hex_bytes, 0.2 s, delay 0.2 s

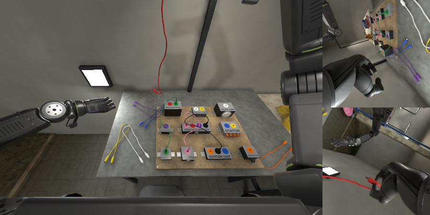R 17 -1 355, -58 28 76, -79 0 -61, 0, tips 15 30 90, 16 48 91, 5 37 53, -9 36 47, -18 35 42. L -258 402 361, 13 50 86, -99 0 15, 7, tips 14 -26 91, 15 -53 92, 5 -37 62, -8 -34 56, -18 -33 50. Base. Head 0 50. Camera 622, 0 77 64, 100 0 0

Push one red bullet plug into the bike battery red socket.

800800800800800800FFF800800800800800800800800800800800800800800800800800800800800800E8A800800800800800800800800800800800800800800800800800800800800
